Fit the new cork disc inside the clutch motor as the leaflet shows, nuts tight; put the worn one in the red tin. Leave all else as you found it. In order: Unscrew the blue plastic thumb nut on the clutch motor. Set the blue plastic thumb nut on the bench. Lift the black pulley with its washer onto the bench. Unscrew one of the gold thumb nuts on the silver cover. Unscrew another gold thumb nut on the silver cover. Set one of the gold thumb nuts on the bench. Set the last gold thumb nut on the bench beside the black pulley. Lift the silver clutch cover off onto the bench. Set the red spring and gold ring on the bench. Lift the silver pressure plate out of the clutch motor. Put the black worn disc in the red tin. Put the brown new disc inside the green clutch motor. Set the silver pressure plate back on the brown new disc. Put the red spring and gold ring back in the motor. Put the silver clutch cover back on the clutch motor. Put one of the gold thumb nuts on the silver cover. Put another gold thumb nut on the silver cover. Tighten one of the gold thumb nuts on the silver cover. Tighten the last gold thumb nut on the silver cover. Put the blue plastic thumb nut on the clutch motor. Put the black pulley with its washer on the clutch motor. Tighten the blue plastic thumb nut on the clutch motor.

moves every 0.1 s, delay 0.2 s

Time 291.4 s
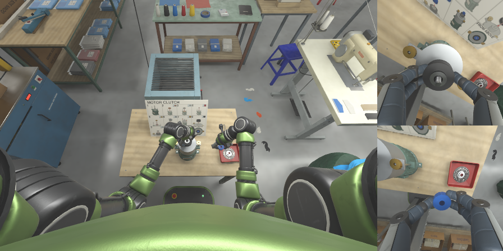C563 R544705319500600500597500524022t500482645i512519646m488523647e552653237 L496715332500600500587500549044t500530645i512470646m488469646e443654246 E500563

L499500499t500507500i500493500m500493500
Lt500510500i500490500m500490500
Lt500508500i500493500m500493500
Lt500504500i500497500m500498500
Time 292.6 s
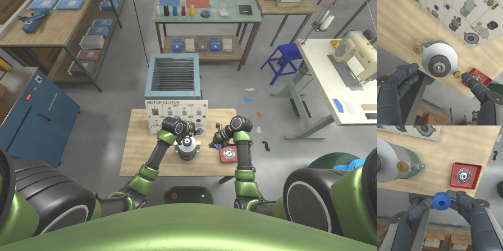C563 R538705320500600499597500525022t500481645i512519646m488523647e552653238 L495700332500600500587500549086t500552645i512449647m488449647e442654245 E500563

R430491515501496501500 L434498482
R430492516501496501500 L432503481
R432494515500496501500 L432504481
R441497514500496501500 L432505481
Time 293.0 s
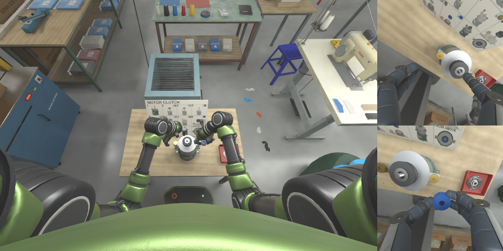C563 R516702325501600500595499530022t500481645i512519646m488523647e552654245 L477696327500600500587500549089t500554645i512447646m488447646e440653237 E500563

R453500511500497501500 L434505482
R471501506 L444504484
L456503487
L470502491
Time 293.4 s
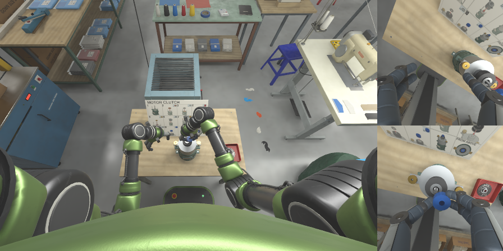C563 R498702330501600500594500534022t500481645i512519646m488523647e548653256 L455697321501600500587499549089t500554645i512447646m488447646e443652227 E500563

L481501494
R501499499 L490500496
L495500498
L498500499500499500500
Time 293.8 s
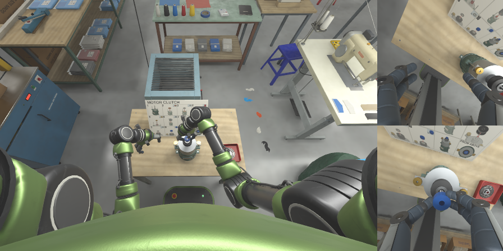C563 R496702331500600500594500534022t500481645i512519646m488523647e546652258 L444698319500600500587500549089t500554645i512447646m488447646e446652226 E500563

L499500499
hold
hold
hold
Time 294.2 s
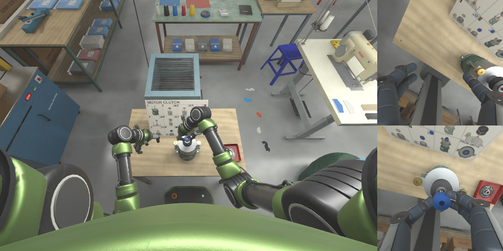C563 R496702331500600500594500534022t500481645i512519646m488523647e547652258 L443698319500600500587500550089t500554645i512447646m488447646e446652226 E500563

hold
R500504501
R500509502
R500510502
R501509501
R501505500500507500500
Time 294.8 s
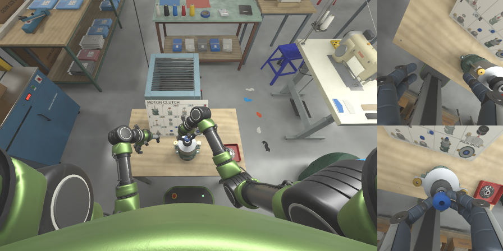C563 R495703331500600500594500534022t500481645i512519646m488523647e546652258 L443698319500600500587500550089t500554645i512447646m488447646e446652226 E500563

R501504499500514500500
R500502499500514500500
hold
hold
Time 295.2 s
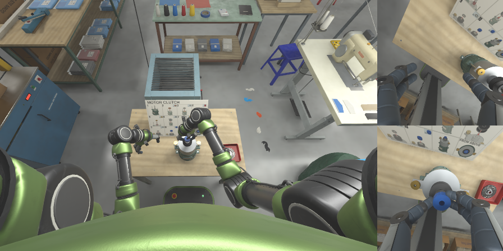C563 R496705332500600500596500528022t500481645i512519646m488523647e547652257 L443698318500600500587500550089t500554645i512447646m488447646e446652226 E500563

hold
hold
R500501499501503500500
R500501500501504500500
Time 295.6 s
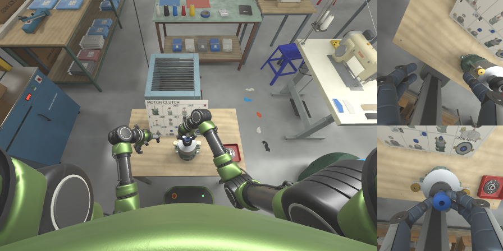C563 R495705332500600500598500521022t500481645i512519646m488523646e547653257 L443698319500600500587500550089t500554645i512447646m488447646e446652226 E500563

R500501499500499500500
R499501499500493500500
R499501498500497500500
R500501497500503500500
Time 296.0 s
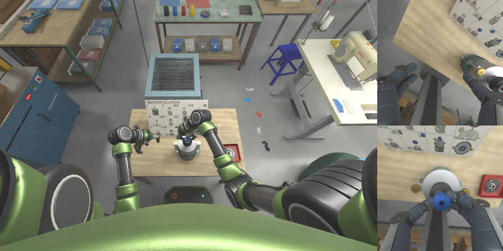C563 R495705332500600500598500519022t500481645i512519646m488522646e547653256 L443698319500600500587500550089t500554645i512447646m488447646e446652226 E500563

R501501496500502500500
R502501496500496500500
R503501498500498500500
R503499501500504500500
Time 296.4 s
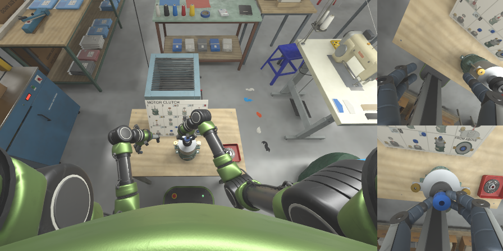C563 R495705332500600500598500520022t500481645i512519646m488522646e547653256 L443698319500600500587500550089t500554645i512447646m488447646e446652226 E500563

R502499502500502500500
R501499502500496500500
R499499502501498500500i500485494m500481492
R498499501501504500500
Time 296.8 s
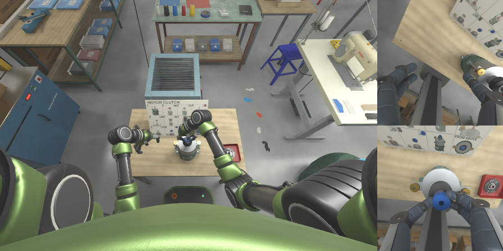C563 R496706331500600500598500519022t500481645i512518645m488522646e548653256 L444698319500600500587500550089t500554645i512447646m488447646e447652226 E500563

R497499500501502500500
R498499498500496500500
R499499497500498500500
R501499497500504501500
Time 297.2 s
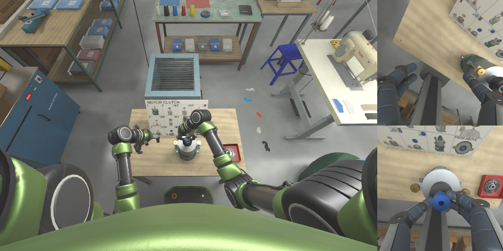C563 R495706332500600500598500519022t500481645i512518645m488522646e547653256 L443698319500600500587500550089t500554645i512447646m488447646e446652226 E500563

R502499497500502501500
R503499498501496500500
R503499500501498500500
R503499502500504500500
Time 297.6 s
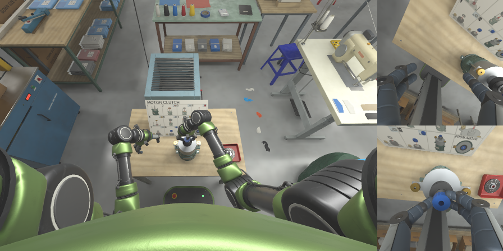C563 R496706331500600500598500519022t500481645i512518645m488522646e547653255 L443698319500600500587500550089t500554645i512447646m488447646e446652226 E500563

R501499501500505500500
R499499500500500500500
hold
hold
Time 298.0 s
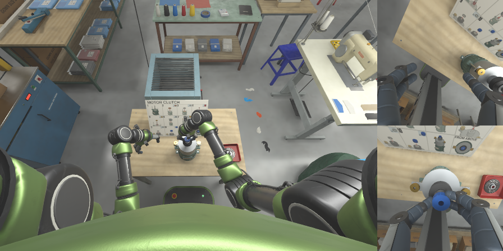C563 R496706332500600500598500519022t500480645i512518645m488522646e548653256 L444698319500600500587500550089t500554645i512447646m488447646e447652226 E500563

R500500499500499500500
hold
hold
hold
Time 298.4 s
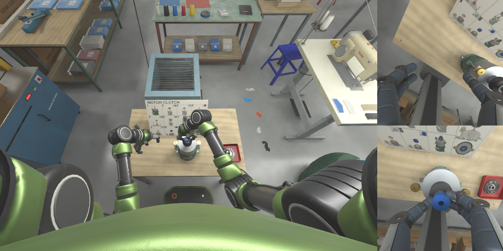C563 R496706332500600500598500521022t500480645i512518645m488522646e547653256 L443698319500600500587500550089t500554645i512447646m488447646e446652226 E500563

R501502499
R501504499500503500500
R501505500500520500500
R501503500500539500500
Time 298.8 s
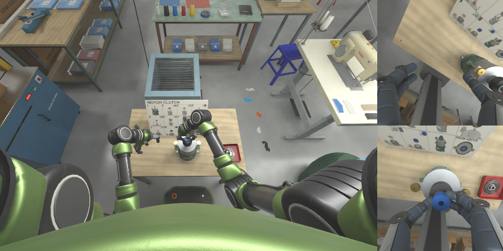C563 R496706332500600500598500521022t500480645i512518645m488522646e547653256 L443698319500600500587500550089t500554645i512447646m488447646e446652226 E500563

R502501500501553500500
R502500500501559500500
R502500500501560500500
R502500500501558501500t500515495i500490497m500486496
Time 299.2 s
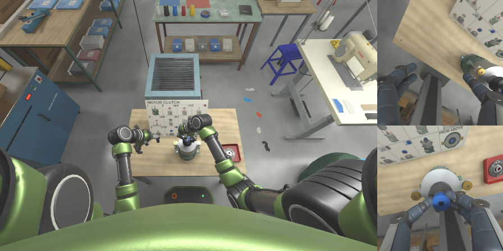C563 R496707332501600500598499479022t500480645i512518645m488522646e549653251 L443698319500600500587500550089t500554645i512447646m488447646e447652226 E500563

R501499499501541501500t500505499i500496499m500495499
R499498498501518501500t500499500i500501500m500501500
R499498497500485500500t500498500i500502500m500502500
R499498497500458499500t500497500i500503500m500503500
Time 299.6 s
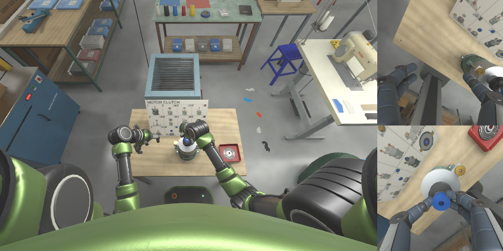C563 R497707332500600500570500428024t500480646i512518646m488523646e552654245 L443698319500600500587500550089t500554645i512447646m488447646e447652226 E500563

R499498497500440499500t500496500i500504500m500504500
R499497498500432500500t500494499i500505500m500503500
R499498498499429501500t500495499i500505500m500501500
R500497499499427501500t500497500i500503501
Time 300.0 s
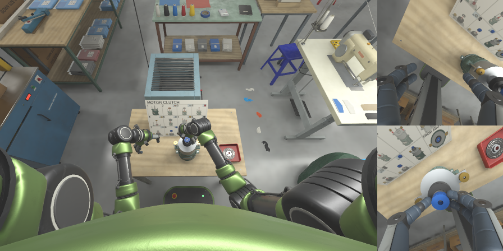C563 R496707331502600500594499465032t500475646i512522646m488526646e551654247 L443698319500600500587500550089t500554645i512447646m488447646e446652226 E500563

R500499499499427501500i500502501
R500499499499430501500t500503500i500498500m500497500
R500500499499449501500t500505500i500495500m500496500
R500500499t500505500m500496500
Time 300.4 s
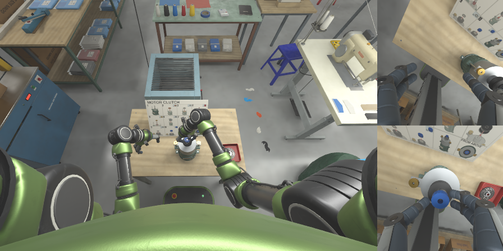C563 R496707331501600501589499545038t500471646i512526647m488527646e546652258 L443698319500600500587500550089t500554645i512447646m488447646e446652226 E500563

Rt500505500i500496500m500496500
R501500499500501500500t500505500i500496500m500496500
R501500499500520500500t500505500i500495500m500496500
R501500500500542500500t500499500m500501500
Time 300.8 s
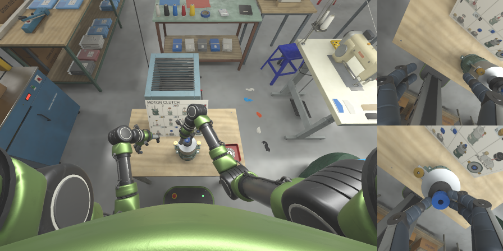C563 R496707331500600500569500573028t500477646i512521646m488522646e543651264 L444698318500600500587500550089t500554645i512447646m488447646e447652225 E500563

R500500500500561500500t500507498i500496499m500495499
R500500499500569500500t500516494i500491497m500489497
R500500499501572500500t500523490i500486494m500483494
R501499499501573500500t500521491
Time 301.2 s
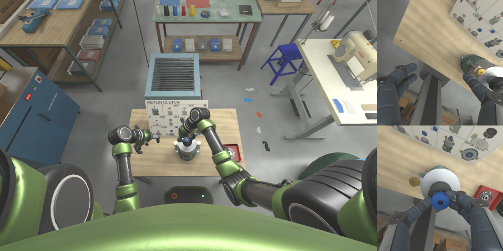C563 R496707331501600500594499534025t500478646i512518646m488522647e546652259 L443698318500600500587500550089t500554645i512447646m488447646e447652226 E500563

R501499499501571501500t500521491i500485494m500483494
R501499499502569501500t500519493i500487496m500484495
R500499499502552501500t500509497i500494498m500493498
R500499499502529501500t500499500i500501500m500501500
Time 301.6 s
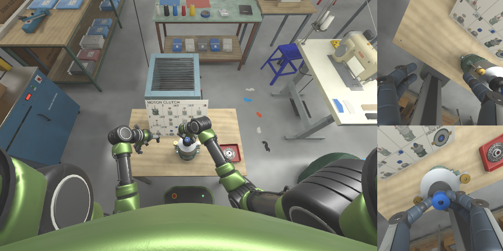C563 R496707331501600499589498454023t500480645i512518646m488521646e551653248 L444698318500600500587500550089t500554645i512447646m488447646e447652226 E500563

R500498499501496501500t500498500i500502500m500502500
R500498499500466500500t500497500i500503500m500503500
R500498499500444500500t500497500i500504500m500504500
R499498499500433500500t500496500i500506500
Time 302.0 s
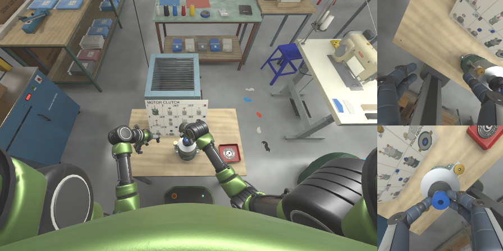C563 R496707331500600500573500432027t500477645i512520646m488523646e552654245 L443698319500600500587500550089t500554645i512447646m488447646e446652226 E500563

R499498498500429501500t500496500
R499498499501428501500
R500498499500427501500t500499500i500502500
R500499499500428501500i500500501m500499500
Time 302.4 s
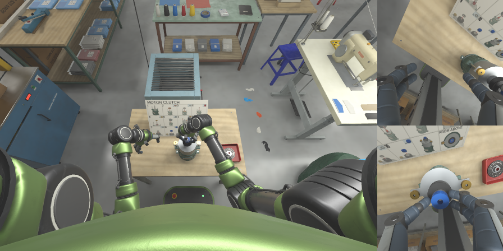C563 R496707331501600500600499499037t500472645i512525646m488526647e549653251 L443698319500600500587500550089t500554645i512447646m488447646e446652226 E500563

R500499499499442501500t500504500i500496500m500495500
R500500499499465500500i500495500
Rt500505500i500495500m500495500
R501500499500497500500t500504500i500495500m500495500
